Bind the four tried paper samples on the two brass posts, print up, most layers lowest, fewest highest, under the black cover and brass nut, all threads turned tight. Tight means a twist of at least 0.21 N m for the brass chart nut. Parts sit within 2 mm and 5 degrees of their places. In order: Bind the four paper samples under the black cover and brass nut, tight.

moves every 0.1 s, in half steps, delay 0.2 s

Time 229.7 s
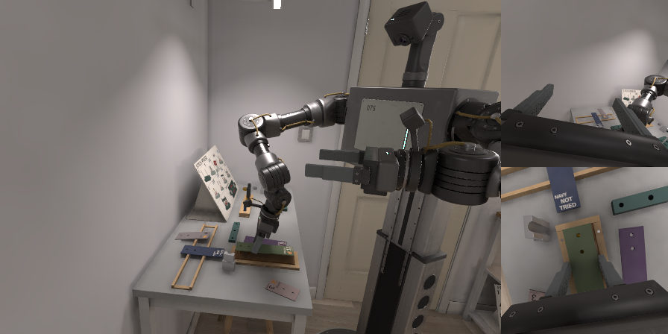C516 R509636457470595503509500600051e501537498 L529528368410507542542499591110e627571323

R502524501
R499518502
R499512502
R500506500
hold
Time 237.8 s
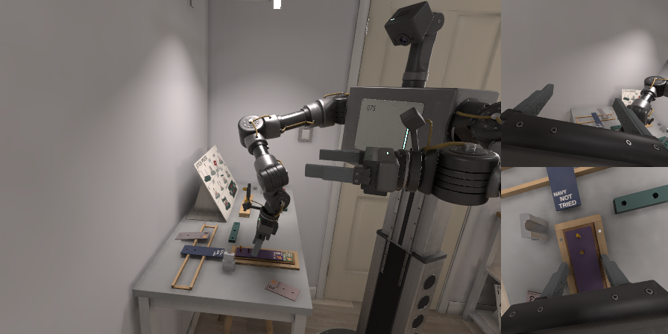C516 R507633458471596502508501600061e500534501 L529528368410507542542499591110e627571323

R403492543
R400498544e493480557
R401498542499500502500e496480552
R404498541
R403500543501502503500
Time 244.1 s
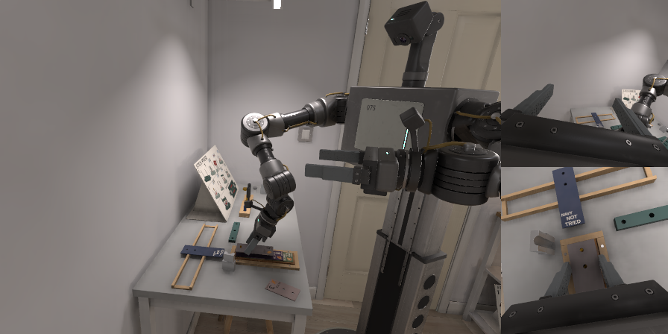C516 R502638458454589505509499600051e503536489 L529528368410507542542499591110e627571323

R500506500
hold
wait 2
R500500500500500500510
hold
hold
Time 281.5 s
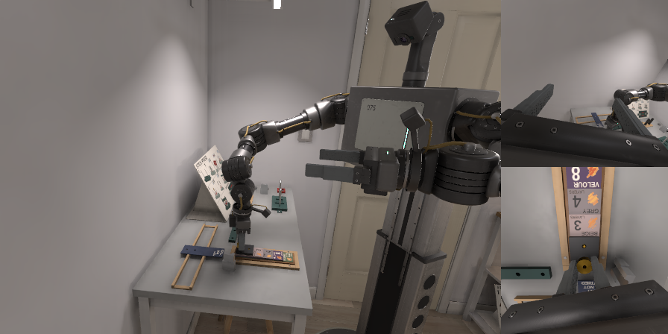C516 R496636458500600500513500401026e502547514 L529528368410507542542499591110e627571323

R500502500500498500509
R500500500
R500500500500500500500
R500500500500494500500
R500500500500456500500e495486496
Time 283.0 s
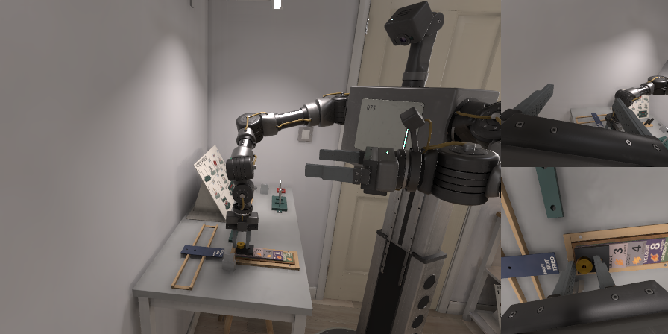C516 R496636458500600500597500523035e499535510 L529528368410507542542499591110e627571323

R500498500500392500500
R500500500500390500500
R500500500500390500500e497472486
R500500500500390500500
R500498500500390500500e498482493
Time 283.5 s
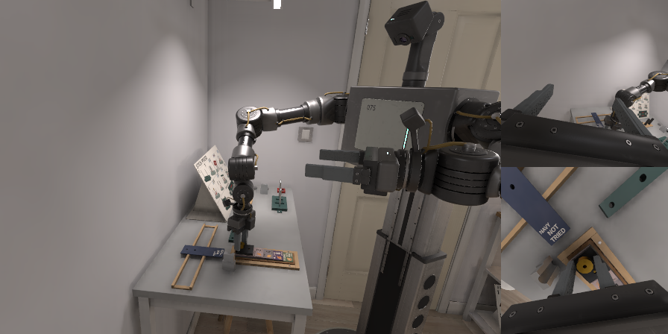C516 R496636458500600500535500594035e498529506 L529528368410507542542499591110e627571323

R500498500500390500500e500496500
R501500503500390500500e500504500
R499500502500392500500e500502500
R500500500500390500500e500504500
R500500500500390500500
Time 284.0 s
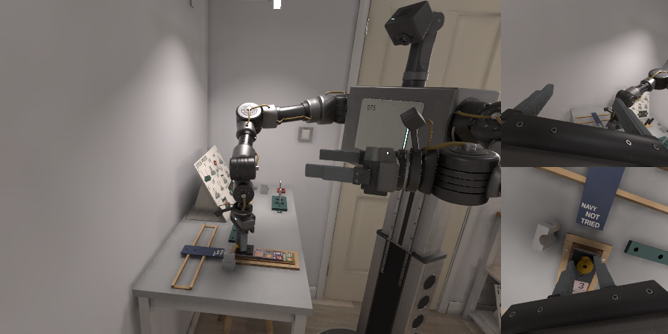C516 R496636458500600500442500581035e498527505 L529528368410507542542499591110e627571323

R500500500501390498500e500500500
R500498500501390498500e500502504
R502500501500392500500e500504504
R500500500500390500500e500502504
R500500500500390500500
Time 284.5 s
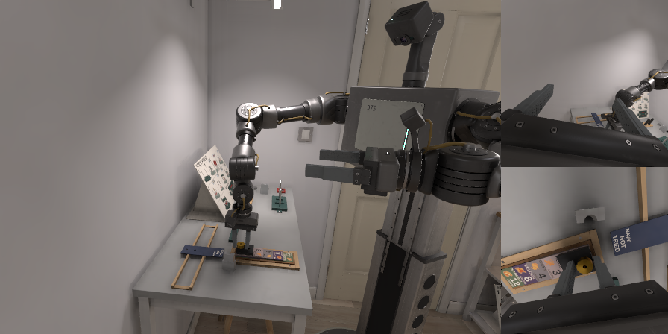C516 R496636458500600500400500497035e498527505 L529528368410507542542499591110e627571323

R500500500500390500500e500500500
R500500500500396500500
R502502501501434498500
R500498500500474500500
hold
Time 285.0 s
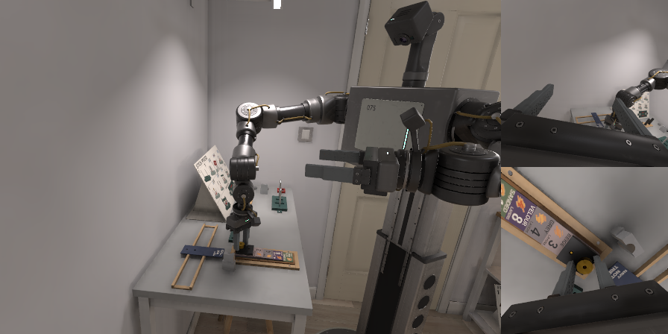C516 R496636458500600500438500422035e498526504 L529528368410507542542499591110e627571323

R499500502500500500480
R500500500
hold
hold
hold
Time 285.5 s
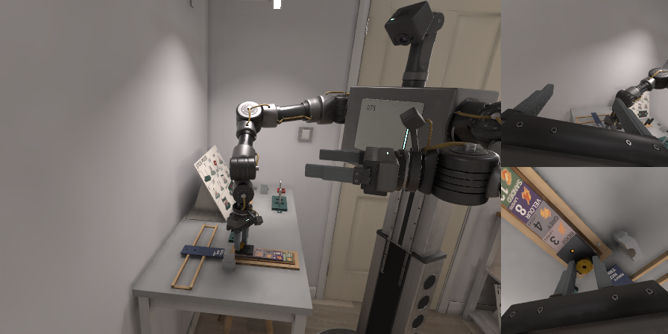C516 R496636458500600500440500420026e498526504 L529528368410507542542499591110e627571323

hold
R500500500500508500500
R500500500500544500500
R500500500500584500500
R500500500500606500500
R500500500500608500500
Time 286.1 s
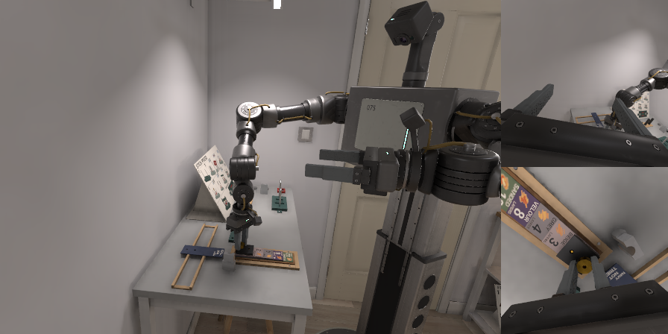C516 R496636458500600500425500434026e498528506 L529528368410507542542499591110e627571323

R500500500499610502500
R500500500499610502500
R500500500500610500500
R500500500500610500500
R501500498500610500500
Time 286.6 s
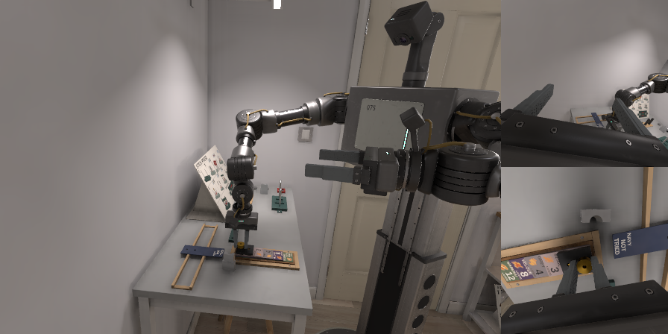C516 R496636458500600500403500525026e499535510 L529528368410507542542499591110e627571323

R501500498500610500500
R501500498499610502500
R503500499499610502500
R503500499500610500500e504514506
R500500500500608500500e501502498
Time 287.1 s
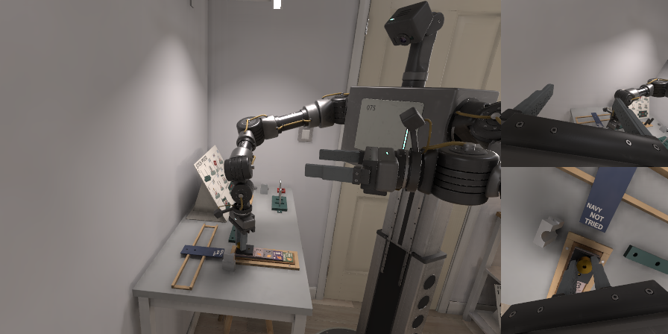C516 R496636458500600500468500595026e501542513 L529528368410507542542499591110e627571323

R500500500500610500500e500500500
R500500500500610500500e499498497
R501500498500610500500
R501500498500610500500e500498496
R501500498500612500500
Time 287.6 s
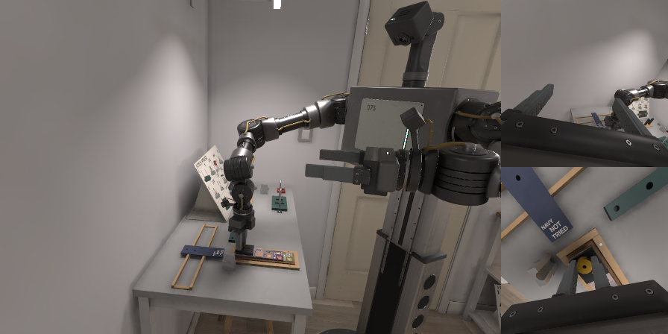C516 R496636458500600500560500580026e501543513 L529528368410507542542499591110e627571323

R501500498500610500500e499494497
R501500498500610500500
R501500498500610500500e499496497
R500500500500612500500e499498502
R500500500500610500500e498494499
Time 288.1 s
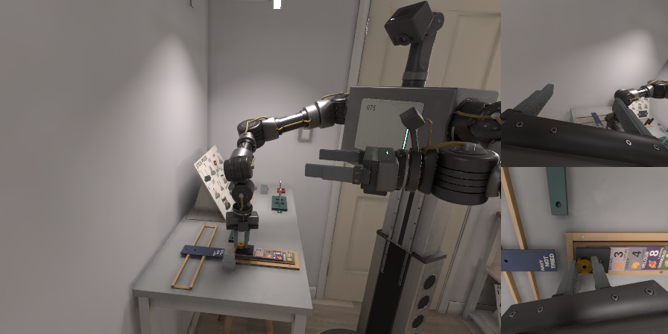C516 R496636458500600500600500494026e501543513 L529528368410507542542499591110e627571323

R500500500500610500500e500500500
R500498500500608500500
R500498500500610500500
R500500500500604500500
R501500498500566500500
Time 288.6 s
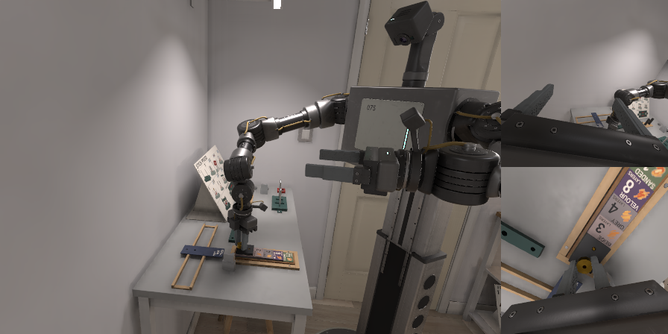C516 R496636458500600500551500414026e502544513 L529528368410507542542499591110e627571323

hold
hold
hold
R500498500500500500510
R500498500500500500509
hold
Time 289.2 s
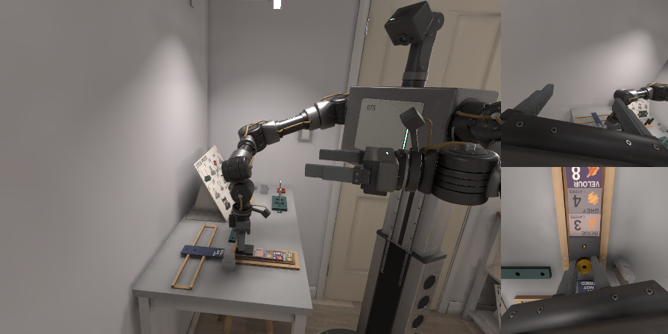C516 R496636458500600501513501401026e502546514 L529528368410507542542499591110e627571323

hold
R502500501500476500500e497492501
R502502501498434499500
R500500500498404499500
R499500502500394500500e492474493
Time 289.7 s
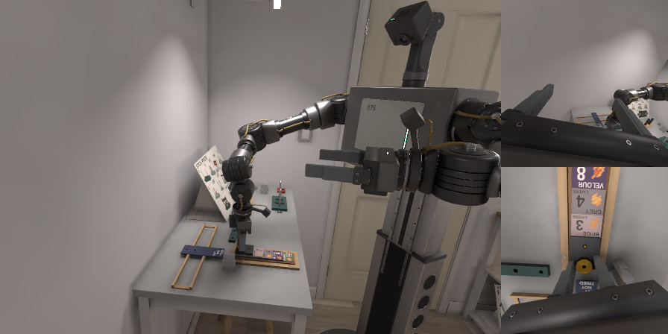C516 R496636458500600500534500406035e502545514 L529528368410507542542499591110e627571323

R500500500500390500500
R500498500500390500500
R500498500500390500500
R500498500500390500500e492472486
R500500500500390500500
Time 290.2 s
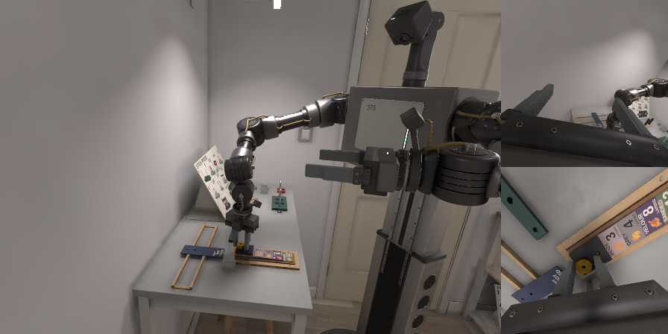C516 R496636458500600500597500475035e500539512 L529528368410507542542499591110e627571323

R500500500500390500500
R500500500500392500500
R500500500500390500500e495472485
R500498500500390500500
R500498500500390500500
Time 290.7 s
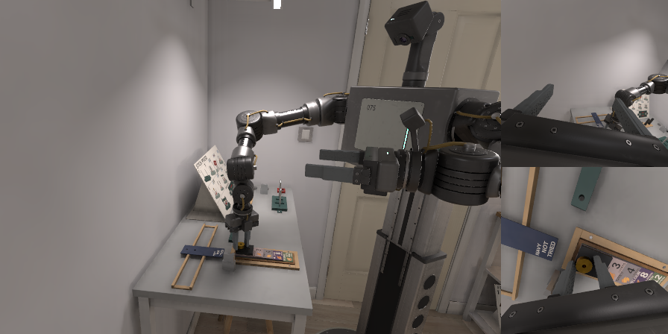C516 R496636458500600500575500566035e499532508 L529528368410507542542499591110e627571323

R500500500500392500500
R500500500500392500500
R499500502500390500500e499490491
R499500502500390500500
R500500500500390500500e500498500
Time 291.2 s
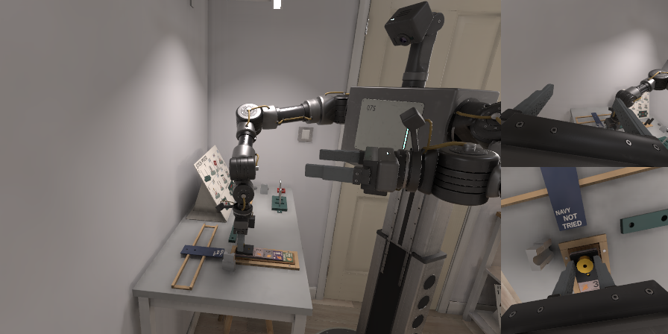C516 R496636458500600500486500599035e498527505 L529528368410507542542499591110e627571323

R500498500500392500500e500502506
R502500501501392498500e500504504
R500500500500392500500e500506504
R500500500500388500500
R500500500500390500500e500498500
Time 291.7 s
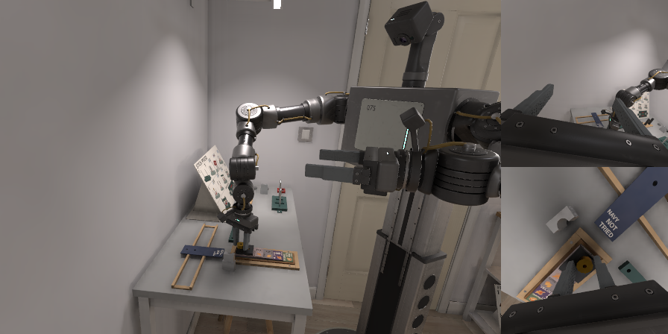C516 R496636458500600500410500544035e498527505 L529528368410507542542499591110e627571323

R500498500500392500500e500500500
R502500501501390498500e500502504
R500500500500390500500e500502500
R498500499500388500500
R500500500500414500500
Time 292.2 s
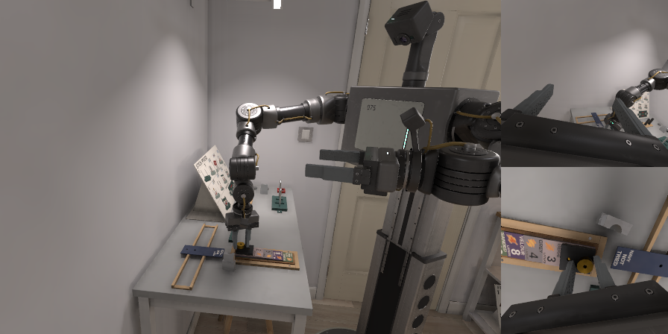C516 R496636458500600500414500449035e498527505 L529528368410507542542499591110e627571323

R500500500500456500500
R502500501
hold
R499500502501500498480
hold
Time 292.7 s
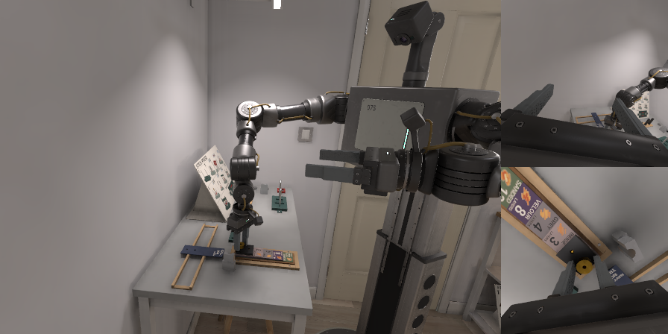C516 R496636458500600500439500420035e498525504 L529528368410507542542499591110e627571323

R500500500500500500500
hold
R501500498500524500500
R501500498500566500500
R500500500499598502500
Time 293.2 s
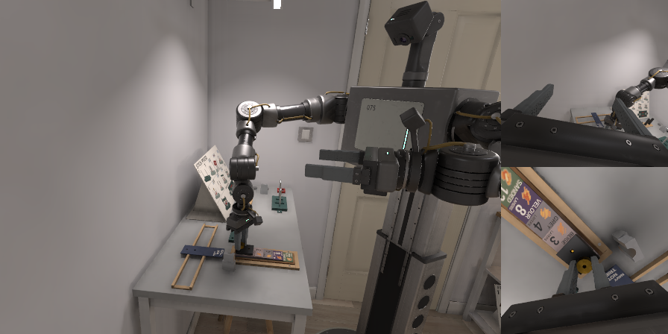C516 R496636458500600500435501424026e498526504 L529528368410507542542499591110e627571323

R500500500499610502500
R500500500499608502500
R501500498499610502500
R501500498500610500500
R501500498500610500500
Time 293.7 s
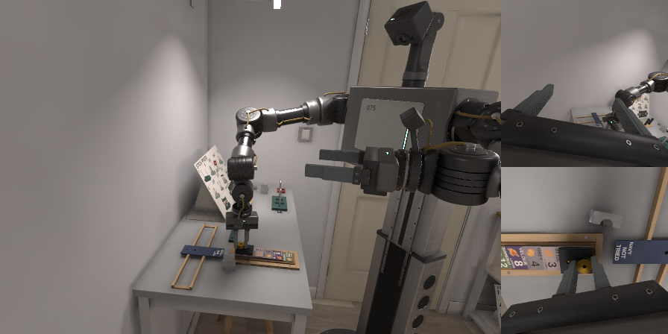C516 R496636458500600500400500506026e499532509 L529528368410507542542499591110e627571323

R501500498499610502500
R501498498499610502500
R501498498499610502500
R500500500500608500500
R500500500500610500500
